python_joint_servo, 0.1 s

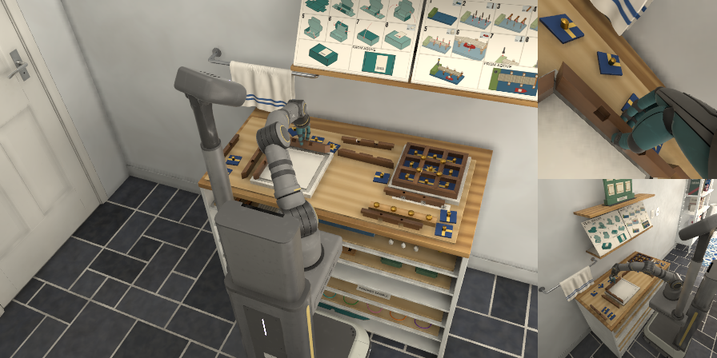R joints -46 48 -37 75 25 42 10, 576 208 65, -22 0 -98, 98 0 -22, 13, tips 12 25 105, 18 50 106, 3 51 105. Torso joints 445. Base. Camera -837 -463 1341, 63 38 -68, 43 -90 -11
arm.servo_j([-0.807, 0.843, -0.639, 1.303, 0.434, 0.735, 0.175])
arm.gripper.move(0.013)
arm.move_thumb(0.012, 0.025, 0.105)
arm.move_index(0.018, 0.050, 0.106)
arm.move_middle(0.003, 0.051, 0.105)
torso.move(0.445)
base.move(0.000, 0.000, 0.000)

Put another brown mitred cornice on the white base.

arm.servo_j([-0.810, 0.849, -0.632, 1.322, 0.438, 0.710, 0.174])
arm.gripper.move(0.000)
arm.move_thumb(0.013, 0.028, 0.104)
arm.move_index(0.018, 0.047, 0.105)
arm.move_middle(0.003, 0.050, 0.105)
